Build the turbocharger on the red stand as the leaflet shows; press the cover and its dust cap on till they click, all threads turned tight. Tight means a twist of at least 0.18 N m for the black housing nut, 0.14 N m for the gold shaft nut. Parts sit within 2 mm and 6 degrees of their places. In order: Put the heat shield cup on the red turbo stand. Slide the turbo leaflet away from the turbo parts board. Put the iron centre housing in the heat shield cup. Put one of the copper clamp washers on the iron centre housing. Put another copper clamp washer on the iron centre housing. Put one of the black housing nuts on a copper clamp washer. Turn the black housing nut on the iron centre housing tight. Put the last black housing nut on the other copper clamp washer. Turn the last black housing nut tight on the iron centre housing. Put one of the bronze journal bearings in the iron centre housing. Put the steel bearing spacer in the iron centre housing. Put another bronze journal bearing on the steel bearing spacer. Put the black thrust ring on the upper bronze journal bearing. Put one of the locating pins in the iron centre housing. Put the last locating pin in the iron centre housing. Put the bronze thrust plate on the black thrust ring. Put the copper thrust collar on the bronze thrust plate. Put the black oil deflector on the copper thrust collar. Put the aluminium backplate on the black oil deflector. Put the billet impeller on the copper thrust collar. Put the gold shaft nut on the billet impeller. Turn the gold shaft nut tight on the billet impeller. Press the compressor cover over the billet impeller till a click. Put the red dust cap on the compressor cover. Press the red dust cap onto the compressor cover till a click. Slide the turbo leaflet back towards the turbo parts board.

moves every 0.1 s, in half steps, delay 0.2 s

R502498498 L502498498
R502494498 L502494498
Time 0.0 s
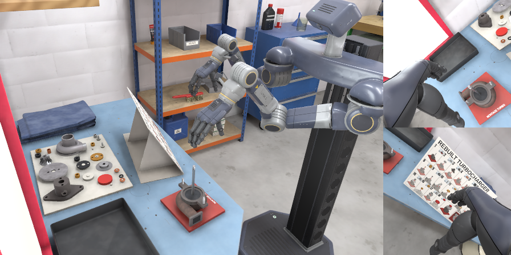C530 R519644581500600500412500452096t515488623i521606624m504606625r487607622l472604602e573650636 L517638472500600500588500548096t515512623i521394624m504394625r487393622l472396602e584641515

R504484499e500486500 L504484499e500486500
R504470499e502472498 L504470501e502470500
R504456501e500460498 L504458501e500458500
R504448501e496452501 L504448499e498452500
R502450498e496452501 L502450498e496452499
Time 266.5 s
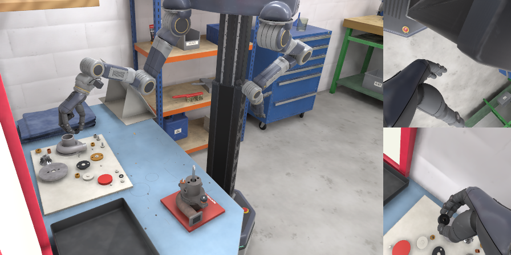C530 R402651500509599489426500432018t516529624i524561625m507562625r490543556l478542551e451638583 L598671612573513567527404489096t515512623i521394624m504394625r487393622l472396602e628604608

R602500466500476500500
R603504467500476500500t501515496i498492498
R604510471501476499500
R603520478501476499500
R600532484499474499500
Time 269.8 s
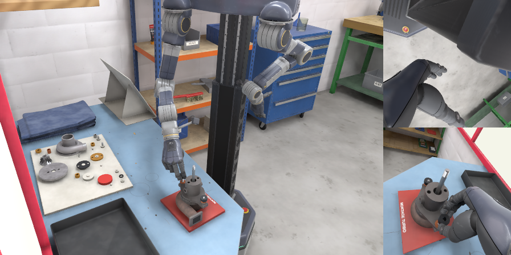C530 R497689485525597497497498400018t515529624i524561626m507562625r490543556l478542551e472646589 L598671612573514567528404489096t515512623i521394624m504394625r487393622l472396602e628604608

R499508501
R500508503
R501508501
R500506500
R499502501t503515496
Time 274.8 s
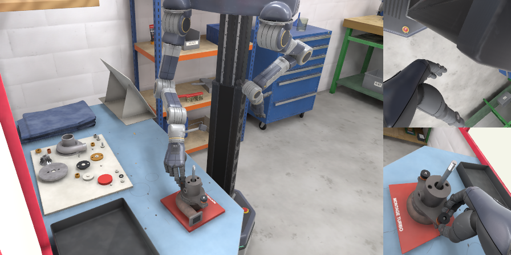C530 R496693485514599496472500404018t514530624i524564625m506563624r490540565l479540559e474646587 L598671612573514567527404489096t515512623i521394624m504394625r487393622l472396602e628604608

R501500501500600500500t505524491m500490496r500500497l501501498
R503498500499608501500t504521493i498488496m500492497l501501498
R501498499500612503500t504519494i499490497m500494498r500500497l501501498
R501498499501610501500t504517495i499492498m500495499r500500497l500500498
R500498500500598500500t504515496i499493498m500496499l500500498
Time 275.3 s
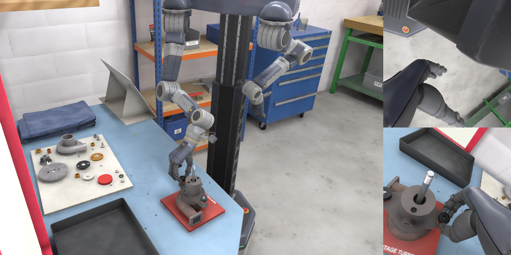C530 R497693485505599486406500465017t514531624i523563625m506562624r490540561l479540554e482641567 L598671612573514567528404489096t515512623i521394624m504394625r487393622l472396602e628604608

R499498499500582500500t504513496i499494498m500497499r500501498l500500498
R497498500501550501500t504510497i499495498m500498499l500501498
R497498500501518501500t504509498i499496499r499501499
R496498501500504500500t504510498i499495499r499501499
Rt505514496i499493498m500496498
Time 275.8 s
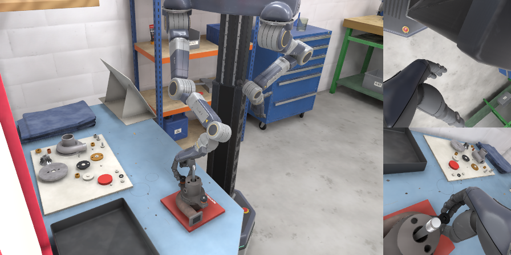C530 R497693485494599486406499534018t513530624i523564625m506563625r491541557l479541551e494630552 L599671612573514567528404489096t515512623i521394624m504394625r487393622l472396602e628604608

Rt504512497i499494498m500497499r500501499
R497500500500498500500t501505499i500498499m500499500r501500500
R496498501500490500500t499499500i500501500m500501500r500499500
R494498500501466499500t499498500i500502500m500502500
R494500500501438499500t500498500i500503500m500503500
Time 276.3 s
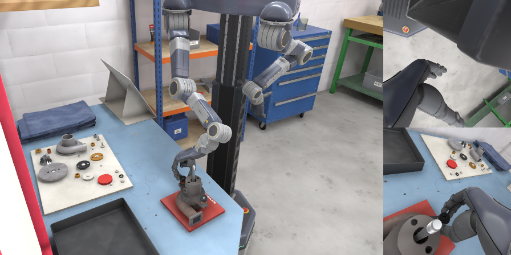C530 R497693485494599486406499533019t514530624i523564625m506563625r490542557l478542551e493631553 L599671612573514567528404489096t515512623i521394624m504394625r487393622l472396602e628604608

R494502503500412500500i500502500
R496500504500396500500
R498498504500392500500
R499498501499392499500
R499500499499398499500m500501500r500500502l500499501
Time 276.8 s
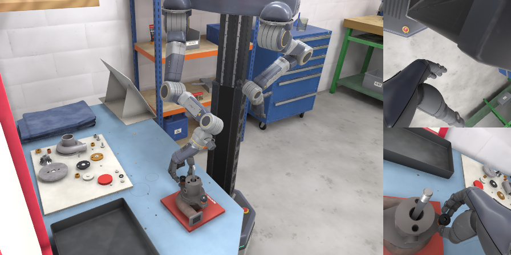C530 R497693485506599487408500460025t514526624i523567625m506566625r490541557l478542551e479643574 L598671612573514567528404489096t515512623i521394624m504394625r487393622l472396602e628604608

R497500497500406500500t500499500r500501504l500499504
R499498496500412500500r500501504l500499503e476504533
R499498496499418499500r500500503l500500503
R497500497497438500500t501500500i500501500r500500503l500500503
R497500500497468500500m500501500
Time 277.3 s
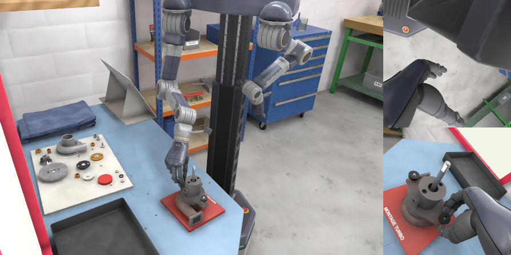C530 R497692485514599497475501403026t514526624i523567625m506567625r490541560l478540554e473646587 L598671612573514567528404489096t515512623i521394624m504394625r487393622l472396602e628604608

Rr500500502
Rr500500502l500500502
Rr500500502
R500500503501502499500t500504500i500496500m500496500r500499503l501499502
R500500503501506499500r500499502
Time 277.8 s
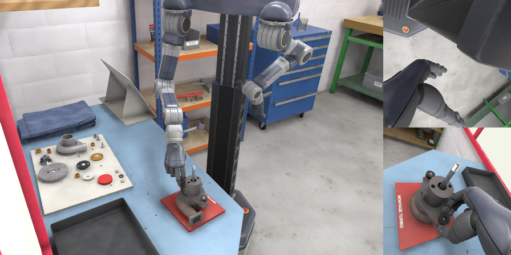C530 R497692485514599499497500400026t515526624i523568625m506567625r490541564l478540558e472646587 L598671612573514567528404489096t515512623i521394624m504394625r487393622l472396602e628604608

R501500501500522500500t500504500i500496500l501499501
R500500503500548500500t501507498i500498499r500500499
R501500504500572500500t502519494i499493498m500494498r500500497l500500498
R501500504501586501500t504527489i498489496m500490495l501500497
R503500503500592503500t504523491r500500497
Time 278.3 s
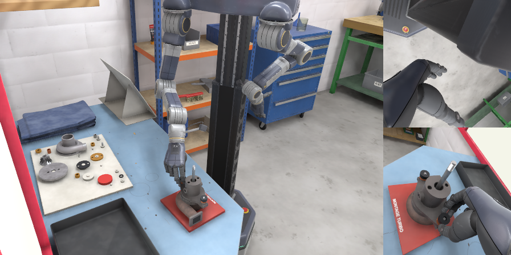C530 R497693485515599496471501404019t514530624i524565625m506564625r490540566l479539559e475647588 L598671612573514567527404489096t515512623i521394624m504394625r487393622l472396602e628604608

R501500501499600501500t504521492i498487496m499490496r500500497l501501497
R500500500499608501500t504520493r500500497
R500498500500612500500i499488496m499491497r500500497l500500498
R500498500500610500500t505519494i499490498m500494498r500500497l500500498
R500498500501598501500t505518495i499492498m500495498l500500498
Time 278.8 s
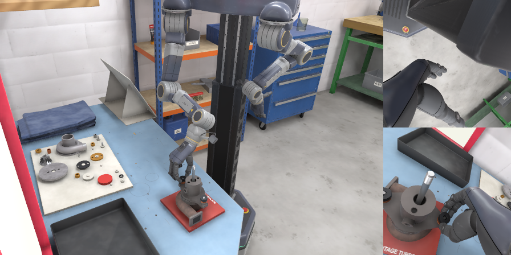C530 R497693485505599486406500467016t514532623i523563625m505562624r490540561l479540555e483641568 L599671612573514567528404489096t515512623i521394624m504394625r487393622l472396602e628604608

R499498499501578501500t505516495i498493498m500496498r500501497l500501498
R497500500501546499500t505513496i499495498m500497499l500501498
R496498501501516499500t504510497i499496498m501498499
R496498501t504509498i499496499m501498500r499501499l500501499
Rt504512497i499495499m500497499
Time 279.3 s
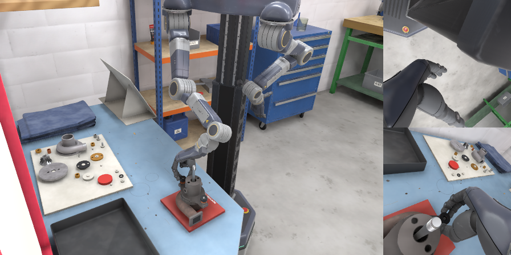C530 R498693485495599486406500534017t514531624i524564625m506562624r490541557l479541552e494630553 L599671612573514567528404489096t515512623i521394624m504394625r487393622l472396602e628604608

Rt503510498
R496500501500498500500t501504499i500498499m500499499r501500500
R496500501500490500500t500499500i500501500m500501500l500499500
R496500501500462500500t500498500i500502500m500503500
R496500501500432500500t500498500i500502500
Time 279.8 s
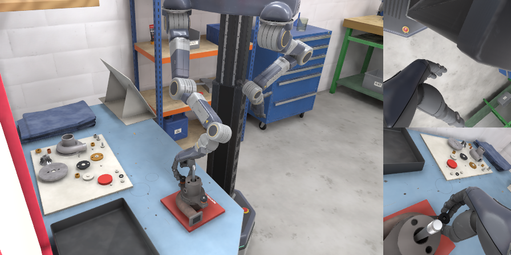C530 R497693485495599486406500533018t514530624i523564625m506562624r490541557l478542551e493631553 L599671612573514567528404489096t515512623i521394624m504394625r487393622l472396602e628604608

R494500503501410499500
R494500503501398499500
R497500503500392500500i500499500
R499500501500390500500
R500498500499398499500i501500500m500501500r500498502l501499503
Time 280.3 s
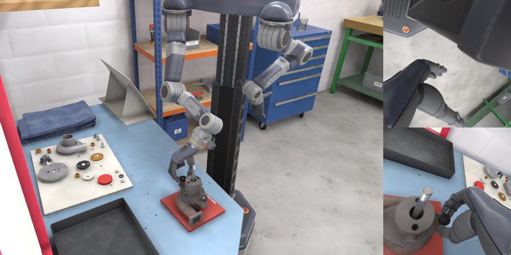C530 R497693485506599487409501459024t514526624i523566625m506565624r491541557l478541551e479644575 L598671612573514567528404489096t515512623i521394624m504394625r487393622l472396602e628604608

R499498499497408500500i500501500r500498503
R499500496497414500500t500499500m500501500l501499503e479502530
R499500496500420500500
R497498497500440500500r499500502l500500502
R497498500499472499500t501500500m500501501l500499502
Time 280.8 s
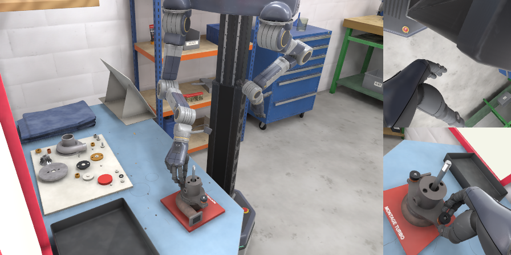C530 R497693485514599497477500403025t514527624i524567625m506566624r491539559l479540554e474646588 L599671612573514567528404489096t515512623i521394624m504394625r487393622l472396602e628604608

Rt501500500r499501504l500500502
R500500503500500500500r500501504l500500502
hold
Rr500500502l500500502
Ri500501500r500500502
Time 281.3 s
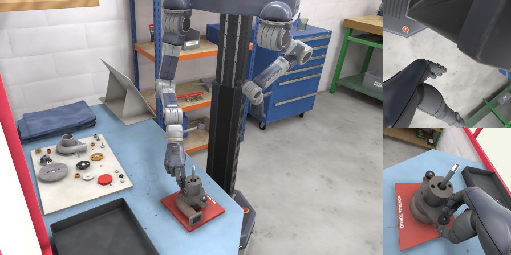C530 R497692485515599499496500400026t515526624i524567625m506567625r490540564l478539557e473646588 L598671612573514567528404489096t515512623i521394624m504394625r487393622l472396602e628604608

R499502501
Rl501500501
hold
hold
R501500501500502500500t500504500i500496500m500496500
R501500501500510500500
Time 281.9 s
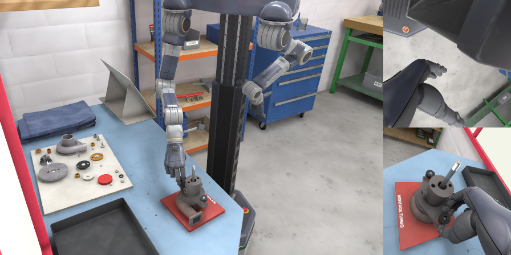C530 R497693485515599499496500400026t515526624i524568625m506567625r490540566l479539559e473646588 L598671612573514567528404489096t515512623i521394624m504394625r487393622l472396602e628604608

R500500503500538500500i500496500
R501498504500564500500t501508498i500497499m500496498r500500499l500500499
R503498506500580500500t502518494i499492497m500492496r500500497l500500498
R501500504500590500500t503523492i498489496m500489495l500500497
R503500503499598501500t503519493i498490497m500490496r500500497
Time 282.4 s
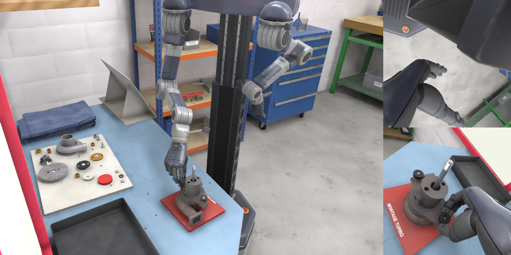C530 R497693485513599494455501411018t514531624i524565625m506563625r490540565l479539558e476647587 L598671612573514567527404489096t515512623i521394624m504394625r487393622l472396602e628604608

R501498501499606501500i498489497r500500497l501501498
R501498501500610500500t503518494r500500497l501501498
R500498500500610500500i499491497m499492497r500500497l501501498
R500498500500602500500t503517495i499492498r500500497l500500498
R500498500500588500500t503516495i499493498m500494498l500500498
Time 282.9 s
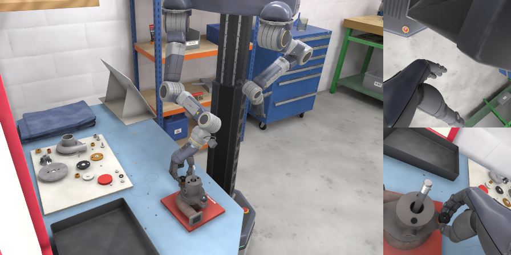C530 R497693485501599485401500490017t514531624i524563625m506562624r490540561l479540555e486639564 L599671612573514567528404489096t515512623i521394624m504394625r487393622l472396602e628604608

R499498501500560500500t503515496i499494498m500495498r500501497l500500498
R497498503501526499500t503513496i499495498m500496498l500501498
Rt503509498i499496499m500497499
Rt503510498r499501499
hold
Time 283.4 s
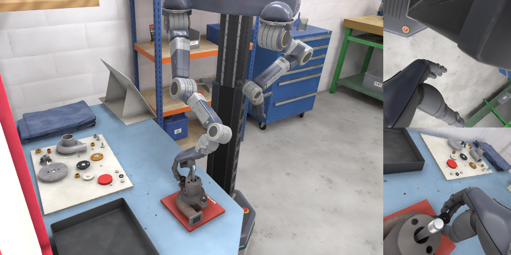C530 R497693485494599486406499535017t514530624i524564625m506562625r491541557l479541552e495630553 L599671612573514567528404489096t515512623i521394624m504394625r487393622l472396602e628604608

R497500503499498499500t501505498i500498499m500498499
R496500501499494499500t500500499i500500499m500501500r501499500
R496500501500474500500t499499500i500502500m500502500
R496500501500446500500t500498500i500503500m500503500
R496500501500420500500t500499500
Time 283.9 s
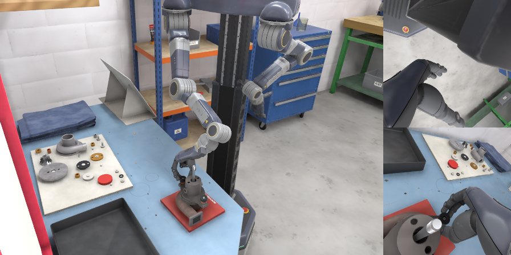C530 R497693485495599486403499526021t515528624i524564624m506563625r491541557l479541551e493632555 L599671612573514567528404489096t515512623i521394624m504394625r487393622l472396602e628604608

R497500503500400500500i500501500
R497500503501392499500i500499500
R497500503501390499500
R500498500499396499500i500500501m500502500r500499502l500500502
R499498499497406500500t500499500l500499503
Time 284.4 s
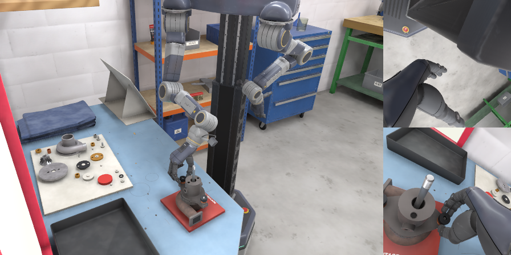C530 R497693485509599490421501439024t515527624i524566625m506565625r491540557l479541551e479645579 L598671612573514567528404489096t515512623i521394624m504394625r487393622l472396602e628604608

R499498499497414500500e483508540
R499500499499418499500r499500502l500500503
R497500497500428500500r499501504
R497498497500456500500r499501504l500500502
R499498499
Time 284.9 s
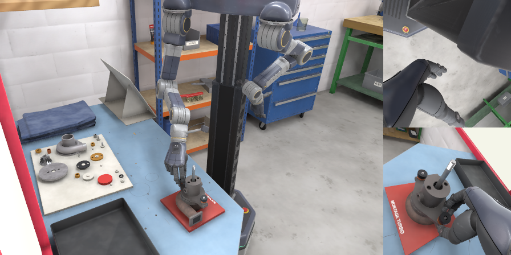C530 R497693485514599499490500401026t515526624i524567626m506567625r490540561l478541555e474647588 L598671612573514567528404489096t515512623i521394624m504394625r487393622l472396602e628604608

R500500503500498500500i500501499m500501500r500500502l500500501
Rr500500502l500500501
Rt500503501i500496500m500497501r500500503l501499503
R500500500500504500500t500504500i500496500
R500500500500512500500m500496500
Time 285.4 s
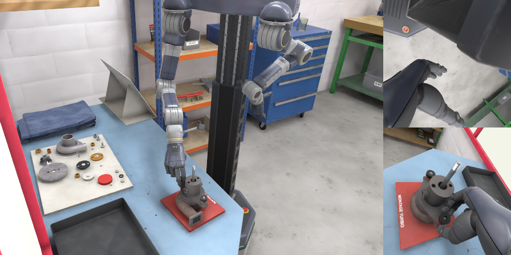C530 R497693485514599500496500400025t515526624i524567625m506567625r490540565l478540558e473646588 L599671612573514567528404489096t515512623i521394624m504394625r487393622l472396602e628604608

R500502503500536500500t501507498i499498499m500497498r500500499l500499500
R500500506500564500500t502514496i499495498m500495497r500500497l500500497
R503500506500582500500t502517495i498493498m499493497
R503500503499590501500t503519494i498489497m499492497r500500497l501501497
R503500503499596501500t504519493i498488496m499491496r500500497l501501498
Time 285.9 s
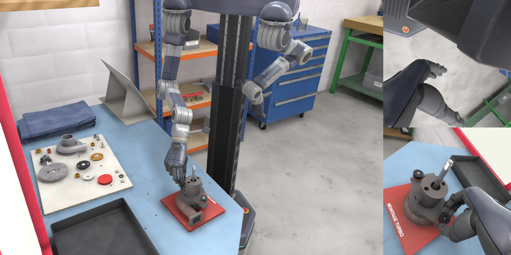C530 R497693485513599494454501411017t514532623i524565625m506564624r490540564l479539557e477647587 L598671612573514567528404489096t515512623i521394624m504394625r487393622l472396602e628604608

R500500503500604500500t504520493i498487496m500490496l501501498
R501500501500610500500t504519494m500491497r500500497l500500498
R500498500500612500500t503518494i498488497m500493498l500500498
R500498500500602500500t503518494i499490497m500495498r500501497l500500498
R500500500500588500500t503516495i499493498m500496499r500501497l500501498
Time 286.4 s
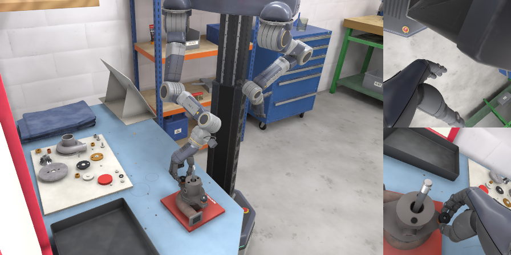C530 R497693485501599485401500490016t514531624i524563625m506561624r490540560l479540554e486639565 L599671612573514567528404489096t515512623i521394624m504394625r487393622l472396602e628604608

R499500501501560499500t503512496i499494498m500497499l500501498
R497498503501526499500t503510497i499495498m500498499r500501498
Rt503508498i499496499m500499499
Rr499501499
Rt503511498i499495499m500498500
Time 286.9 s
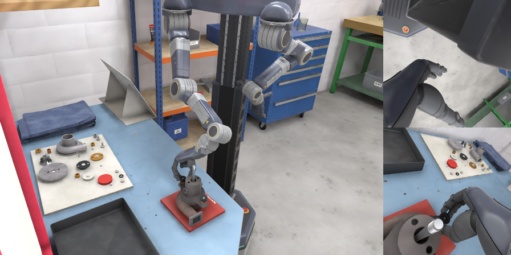C530 R497693485494599486406499535017t514530624i524563625m506562624r490541556l478541551e495631553 L599671612573514567528404489096t515512623i521394624m504394625r487393622l472396602e628604608

R497500503500498500500t501505499i500497499m500499500r500501500
R497500503500494500500t499500500i500500499m500501500r501500500
R496500501501474499500t500498500i500502500m500502500
R496500501501446499500t500498500i500503500m500503500
R496500501499420499500
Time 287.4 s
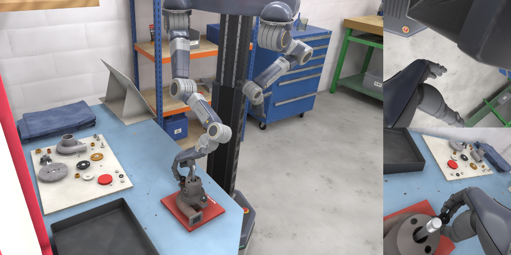C530 R497693485495599486403499526020t514528624i524565625m506563624r491542556l478541551e493632555 L599671612573514567528404489096t515512623i521394624m504394625r487393622l472396602e628604608

R497500503499400499500i500501500
R497500503500392500500
R499500501500390500500t500500499
R499498499499396499500m500502500r500498503l500499503
R499498499499406499500t500499500r500497503l500499504
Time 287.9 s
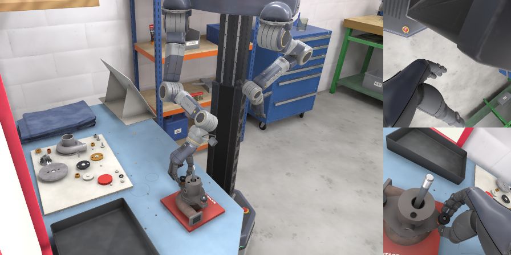C530 R497693486509599489421500439024t514527624i524567625m506565625r491542556l478541551e479645579 L598671612573514567528404489096t515512623i521394624m504394625r487393622l472396602e628604608

R499498499499414499500l500499504
R497500497497418500500r500500502l501499502e481500518
R499498496497426500500
R497498497499456501500l500500501
R497500500500484500500t501500500i500501500r499500502l500500502
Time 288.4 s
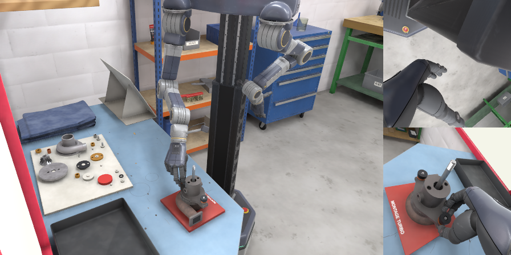C530 R497693485515599499490500401026t514526624i524567625m506567625r491539560l479540556e474647588 L599671612573514567528404489096t515512623i521394624m504394625r487393622l472396602e628604608

hold
R500500503r500500502l500500502
R501500501500502500500t500504500i500497500m500497500r500501504l500499502
R501500501500504500500i500496500
R500500503500512500500t500504500
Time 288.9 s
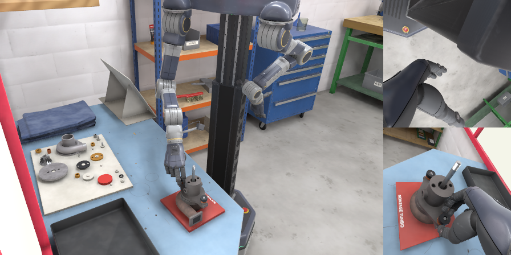C530 R497693485515599499496500400025t515527624i524567625m506566625r490540563l478540558e474646588 L598671612573514567528404489096t515512623i521394624m504394625r487393622l472396602e628604608

R500500503500536500500t501508498i499497499m500497499
R501500504500564500500t502516495i498494498m500493498r500500497l501501498
R501500504501582501500t502517494i498492497m500493497e523500487
R501500504500590500500t503517494i498491497m500492497l501501497
R500500503499596501500t502518494i498489497m500491496r500500497l501500498
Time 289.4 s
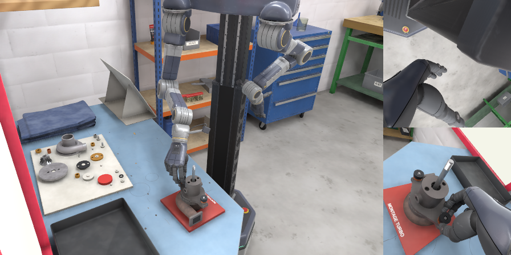C530 R497693485513599494454501411017t515532623i524565625m506564625r490540564l479540558e478647587 L598671612573514567528404489096t515512623i521394624m504394625r487393622l472396602e628604608

R500500503500604500500t503520493i498488496m500490496l500500498
R500500503500610500500t502522492i498487496m500490496r500500497l500500498
R500498503500612500500t502521492i498488496r500500497l500500498
R500498503500604500500t502520493i498489497m500492497l500501498
R497498503500590500500t502519493i499490497m500493497r500501497l500501498
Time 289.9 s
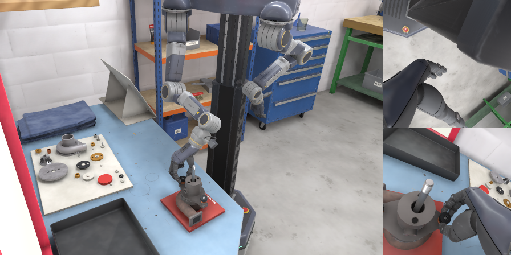C530 R497693485501599485401500489017t515532624i524564625m506563624r490540560l479540554e487639565 L599671612573514567528404489096t515512623i521394624m504394625r487393622l472396602e628604608

R498498504500560500500t502518493i499491497l500501498
Rt502515495i499493498m500495498l500501498
R496498504501506499500r499501499
hold
Rr499501499
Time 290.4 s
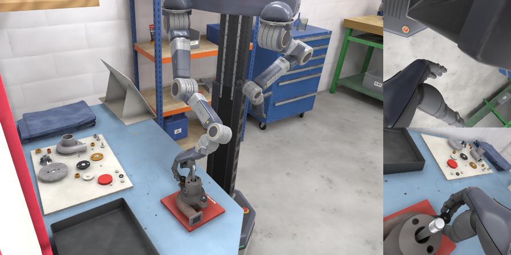C530 R497693485494599486406499535017t515531623i524564625m506563624r490541557l478541551e496630553 L599671612573514567528404489096t515512623i521394624m504394625r487393622l472396602e628604608

Rt501514496i498494498
R497498506500496500500t501507498i499497499m500498499
R497498506500492500500t500499500i501500500m500501500
R496500504500474500500t500498500i500501500m500502500
R496500504499444499500i500502500m500503500
R494500503499418499500m500502500
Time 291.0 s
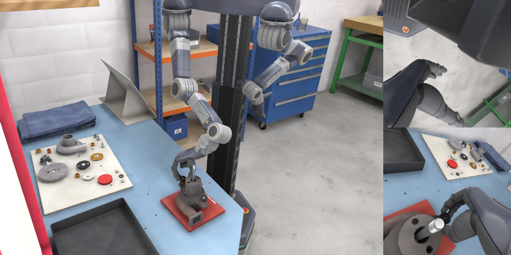C530 R497693485495599486405499531020t515529624i525565625m506563624r490542556l478542551e494632555 L599671612573514567528404489096t515512623i521394624m504394625r487393622l472396602e628604608

R494500503500400500500i500501500
R496500501500392500500
R499500501500390500500
R500498500499396499500
R499498499499406499500
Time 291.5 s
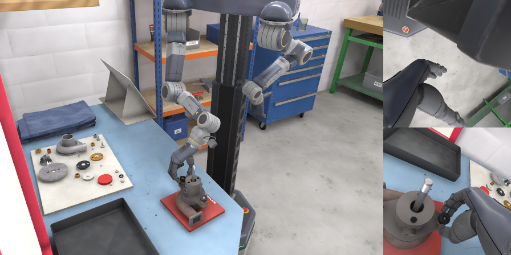C530 R497693485508599488415500448023t515528624i524566625m506566624r490542556l478542551e481645579 L598671612573514567528404489096t515512623i521394624m504394625r487393622l472396602e628604608

R499498496497412500500e480506537
R500498497497418500500i500499500
R499498499499426499500
R499498499499454499500m500499500
hold
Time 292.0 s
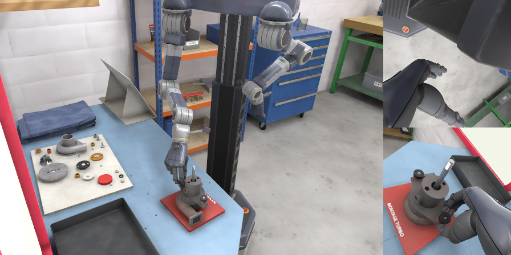C530 R497693485514599498483501401023t515528624i524566625m506566624r490542556l478542551e475647588 L598671612573514567528404489096t515512623i521394624m504394625r487393622l472396602e628604608

hold
hold
R500500500500504500500t500499500i499500500m500502501r500498510l501497509
R499500501500512500500t501510498i499495499m500496499r500498508l501498507
R500500503500536500500t502517495i498492498m500493498r500500503l501499503
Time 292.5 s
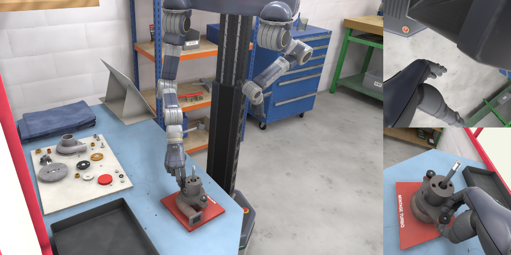C530 R497693485515599499496500400022t515528624i524566625m506565624r490542556l478542551e475647588 L598671612573514567528404489096t515512623i521394624m504394625r487393622l472396602e628604608

R501500504500564500500t502520494i499491498m500491497r500500497l501500498
R501498504500582500500t502520493i499491497r500500497l501500498
R500498503500590500500t503521492i498489496m500490496r500501497l500500498
R501500501500598500500t503522492i498488496m499489495r500501497l500500498
R501500501500606500500t503525490i497486495m499486494l500501498
